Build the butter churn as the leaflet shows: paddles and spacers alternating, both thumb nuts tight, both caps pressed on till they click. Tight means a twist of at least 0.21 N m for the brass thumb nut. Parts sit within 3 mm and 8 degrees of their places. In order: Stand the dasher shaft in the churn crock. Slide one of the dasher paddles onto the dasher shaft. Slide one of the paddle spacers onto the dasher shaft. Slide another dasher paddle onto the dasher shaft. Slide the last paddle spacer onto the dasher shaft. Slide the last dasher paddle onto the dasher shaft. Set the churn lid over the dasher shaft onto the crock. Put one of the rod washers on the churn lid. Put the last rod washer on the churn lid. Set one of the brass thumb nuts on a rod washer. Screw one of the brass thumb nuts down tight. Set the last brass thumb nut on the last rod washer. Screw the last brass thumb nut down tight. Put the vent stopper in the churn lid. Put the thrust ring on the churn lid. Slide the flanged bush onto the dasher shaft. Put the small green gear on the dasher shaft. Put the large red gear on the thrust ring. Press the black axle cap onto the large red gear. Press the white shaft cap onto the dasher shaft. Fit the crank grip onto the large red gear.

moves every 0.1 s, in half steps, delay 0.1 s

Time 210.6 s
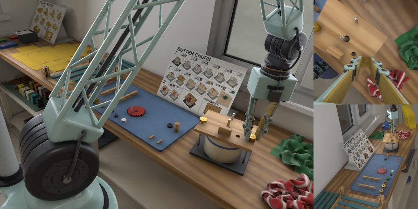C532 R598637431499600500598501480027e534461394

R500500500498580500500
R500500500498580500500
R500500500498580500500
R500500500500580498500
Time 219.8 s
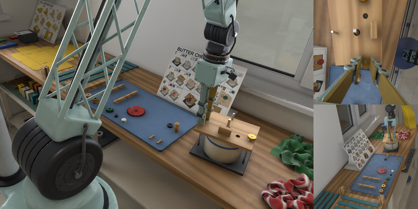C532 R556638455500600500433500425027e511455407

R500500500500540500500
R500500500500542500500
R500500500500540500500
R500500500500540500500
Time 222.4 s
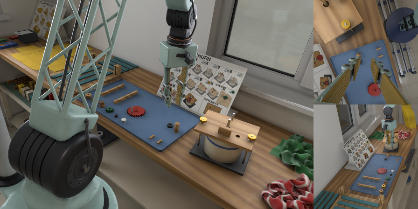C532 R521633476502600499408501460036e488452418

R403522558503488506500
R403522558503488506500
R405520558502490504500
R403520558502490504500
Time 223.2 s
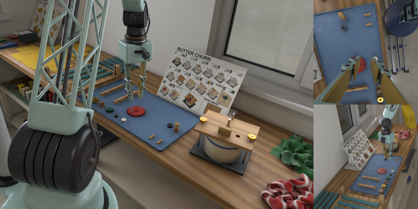C532 R479641500502600498416501446036e467460437

R403522558503490506500
R403520558505490506500
R405522558504492504500
R407526556502492504500
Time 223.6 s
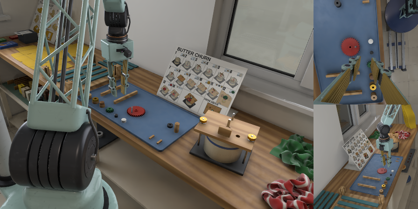C532 R459645512502600499420501440036e455465446

R415534553502492504500
R432542541
R451546529
R474540517502498504500
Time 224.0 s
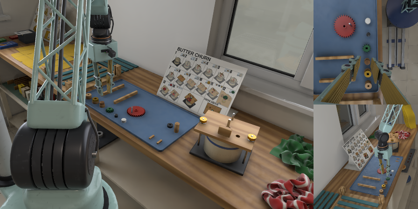C532 R442653522502600498422500437036e446473456

R489530507
R498516500
hold
hold
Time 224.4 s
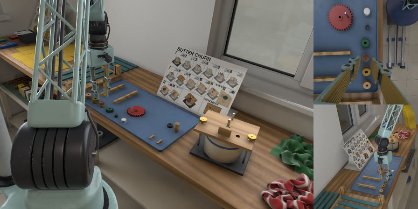C532 R440658523501600499423500437036e445476458

R500500502502500502500
hold
hold
R500514498
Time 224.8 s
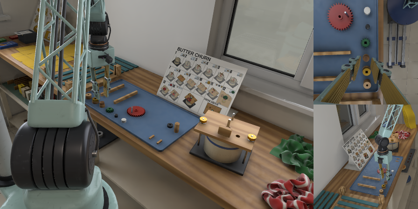C532 R440658524500600500423500437036e446476458

R500528496
R498534498
R498526500
R500520498
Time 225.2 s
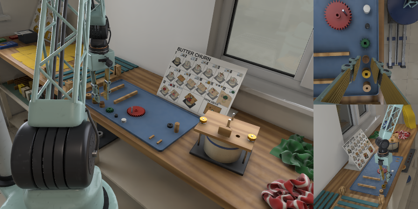C532 R440664523500600500423500437036e445479462

R502516498
R500514500
R500512500
hold
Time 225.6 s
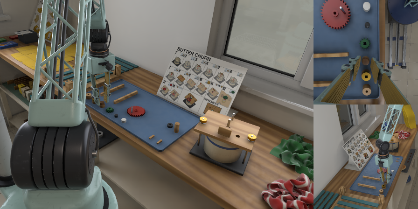C532 R440667523500600500423500437036e445481464

hold
R500500500500500500464
hold
hold
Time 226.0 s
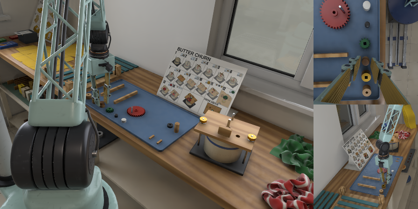C532 R440668523500600500423500437035e445481464

hold
hold
hold
hold
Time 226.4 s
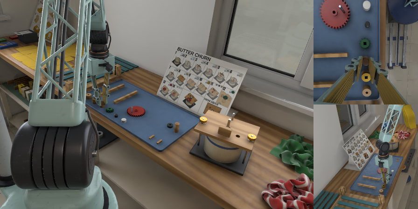C532 R440668523500600500423500437022e445481464

hold
R500488500
R500476500
R502462498
R508456497
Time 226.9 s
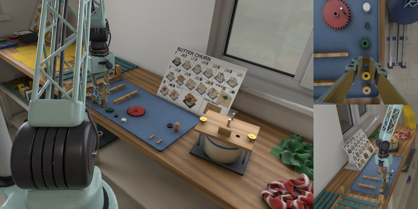C532 R440663523500600500423500437022e445478461

R528446483498498500500
R551440469498496500500
R572448457500496500500
R583462449498496500500
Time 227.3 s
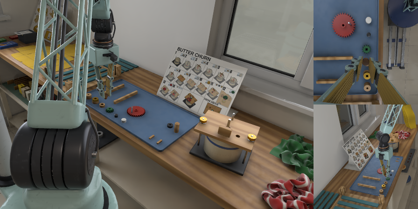C532 R448652518500600501424500435022e449471454

R589472447498494498500
R591474447496494498500
R589474445496494496500
R591476445496494496500
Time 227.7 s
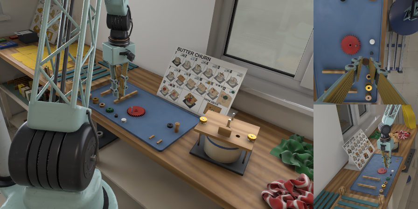C532 R469645506498600501427500432022e464462441

R591476445498494496500
R591476447498494496500
R591476445496494496500
R591474445496494496500
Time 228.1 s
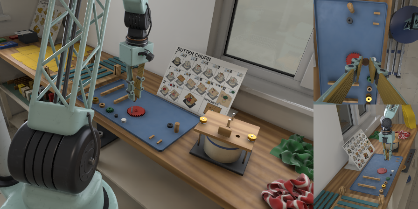C532 R489640494499600501430500428022e475456430

R591476445498494496500
R591476445498492496500
R591476445498492496500
R591476447496494496500
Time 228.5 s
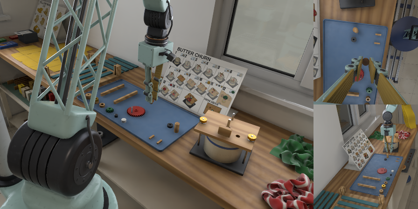C532 R506635484498600501434500425022e482453422

R591474445496494496500
R591476447496492496500
R591476445498492496500
R591476445497494494500
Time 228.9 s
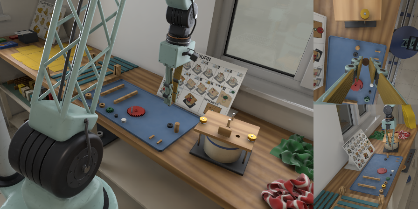C532 R527629471498600501439500421022e492449410

R593478444495494494500
R591478447496494496500
R591480447496494496500
R593480444498494496500
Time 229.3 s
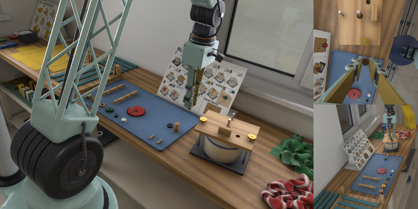C532 R547624459498600501442500418022e500448401

R593482444498494496500
R593484444496494496500
R593486444496494496500
R595490444495494494500
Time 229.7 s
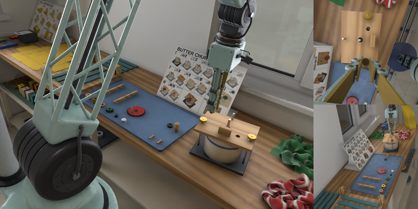C532 R566620447498600501446500416022e508448394

R593494444
R585500449498496496500
R572510457
R555520468
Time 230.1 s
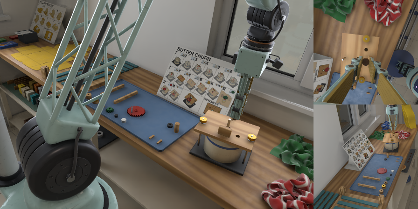C532 R584620436498600501449500414022e517451390

R534524480
R515524490
R506516497
hold
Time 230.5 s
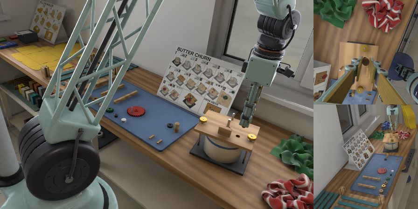C532 R589624434499600500449500414022e522453391

hold
hold
hold
R492516505
R487532511
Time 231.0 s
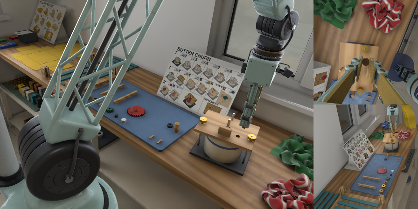C532 R589624434500600500449500414022e522453391

R489542511
R492542505
R498534500
R500522500
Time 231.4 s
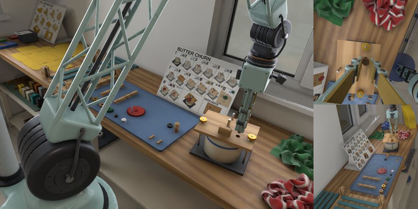C532 R587632436500600499449499414022e525456395

R500516500
R500514500
R500508500
hold
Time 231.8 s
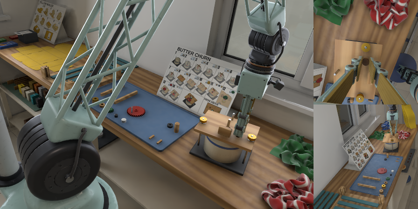C532 R587637435500600500449499414022e528458396

hold
R500504500
R500510500
R500512500
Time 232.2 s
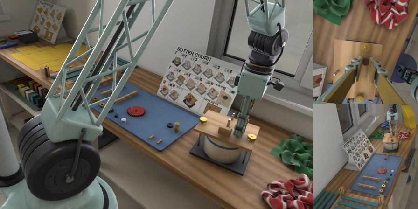C532 R587637435500600500449500414022e528458397

R500508500
hold
hold
R500502500500500500512
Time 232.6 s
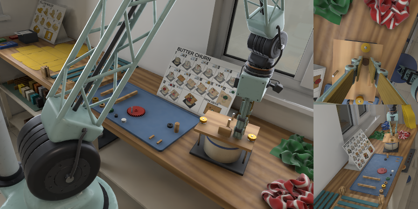C532 R587638435500600500449500414022e529459397

hold
hold
hold
hold
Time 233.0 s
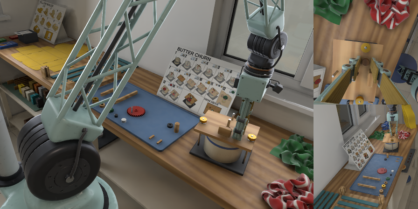C532 R587639435500600500449500414034e529459397

hold
R500478500
R496456502
R484436516
R467436531500500500505
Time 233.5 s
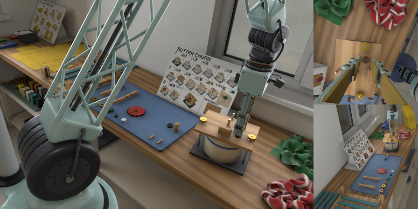C532 R585631437500600500449500414034e523455394

R445452550
R428476562
R423496570
R421504570
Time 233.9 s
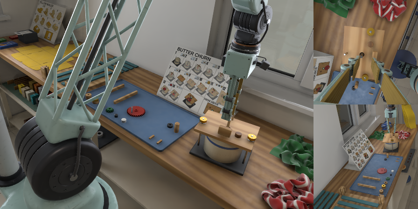C532 R572624449501600499448500414039e512451398

R421508570
R421514570
R423520570
R422528568
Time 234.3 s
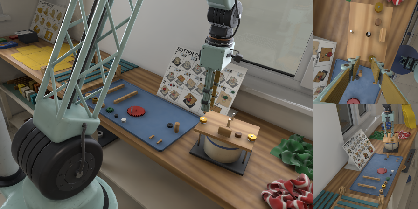C532 R555626464502600499449500414039e504452407

R424538566
R428544564
R432552561
R434560559
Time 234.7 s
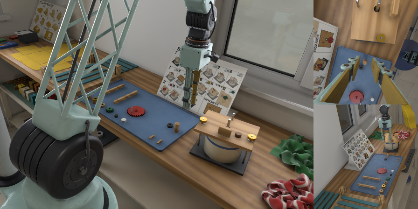C532 R539635477501600498448499414039e500456419

R439566552
R448568543
R463564532
R478558520
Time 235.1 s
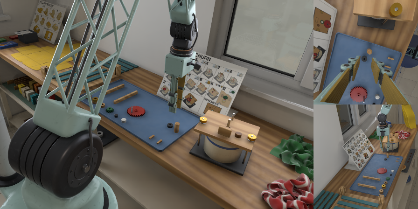C532 R529649487501600498449499414039e499464433

R489544509
R494530503
R498514500
hold
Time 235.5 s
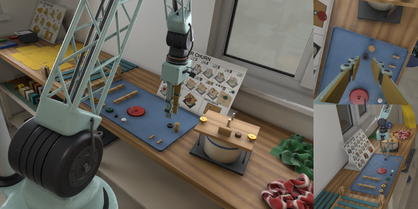C532 R527656488500600499449500414039e501468438

hold
hold
hold
R500522500
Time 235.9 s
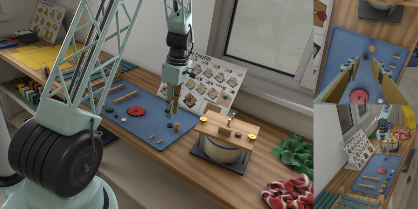C532 R527656488500600500449500414039e501468438

R500544500500498500500
R502556500
R500550498
R500538498
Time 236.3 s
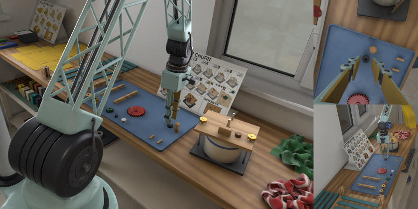C532 R527665488500600499449499414039e504472443

R500526500
R500516500
R500514500
R500510500
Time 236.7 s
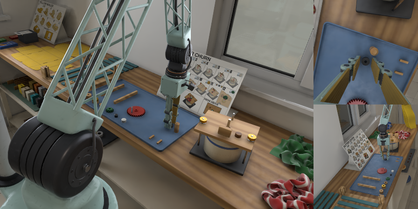C532 R527671488500600500449500414039e506477448

hold
hold
R500500500500500500461
hold
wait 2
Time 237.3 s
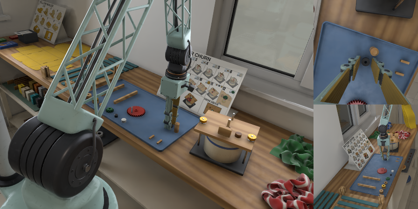C532 R527671488500600500449500414029e506478448

hold
hold
hold
hold
R500476500
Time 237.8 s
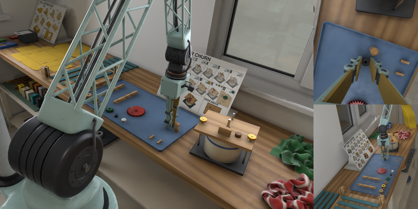C532 R527671488500600500449500414026e506478448

R500450500
R502420498
R510406497
R529402487
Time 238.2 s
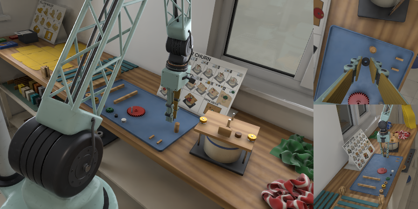C532 R528656488500600501449501414026e502467438

R550410477
R569424469
R581432464
R587440463
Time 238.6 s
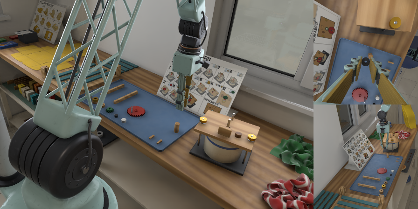C532 R541638482499600501449500414026e503459422

R588446461
R590450459
R594454458
R596456458
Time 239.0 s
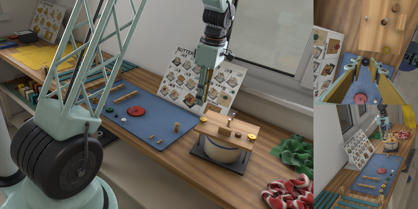C532 R560627474499600501449500414026e509456412

R594456458
R592460458
R590466461
R579478466
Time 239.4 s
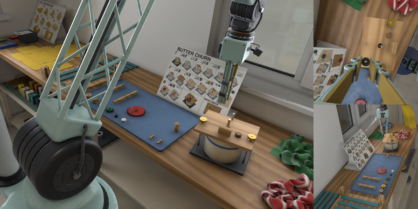C532 R580618465499600501449500414026e516455404

R563492471
R542510482
R521518490
R508516497
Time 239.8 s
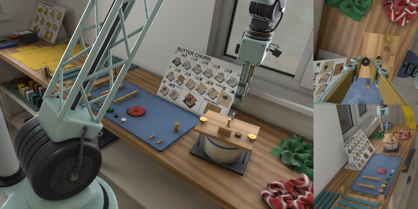C532 R590619461499600500449500414026e522457403

hold
R500500500
hold
hold
R492516505
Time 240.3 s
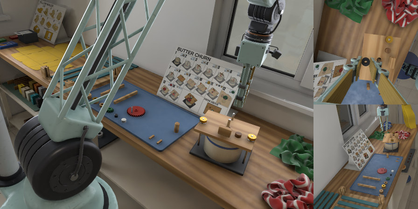C532 R590619461500600500449500414026e521457404

R487532507
R491542507
R494538503
R498530502
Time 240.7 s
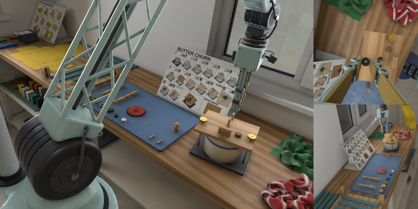C532 R588626462500600499449499414026e524460407

R500520500
R500514500
R500512500
R498508500
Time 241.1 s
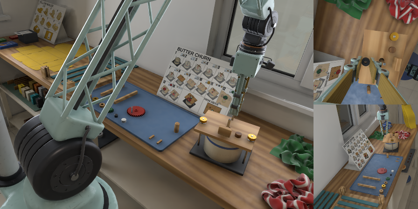C532 R588631462500600500449500414026e526462409

hold
R500500500
hold
R500502500
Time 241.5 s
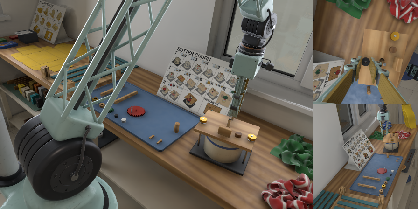C532 R588631462500600500449500414026e526462409

R500514500
R500526500
R502530500
R500524500
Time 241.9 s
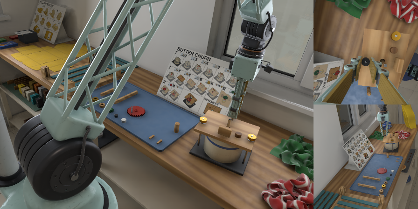C532 R588635462500600500449499414026e528464411

R500518500
R500512500
hold
hold
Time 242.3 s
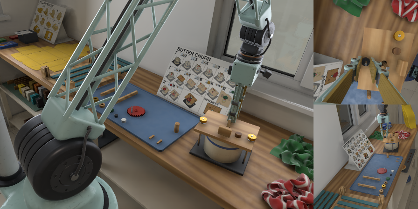C532 R588639462500600500449500414026e529465412

hold
R500502500500500500511
hold
hold
hold
